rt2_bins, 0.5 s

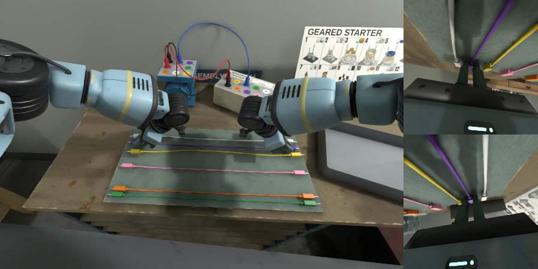R 530 -247 877, 3 -71 -70, 100 3 1, 11. L 507 256 876, -4 70 -71, -100 -6 0, 12. Base. Camera 170 7 1348, 63 6 -77, 9 -100 0

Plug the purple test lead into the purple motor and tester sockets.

0 132 130 151 159 122 119 255 134 124 151 108 115 142 255 128 128 128
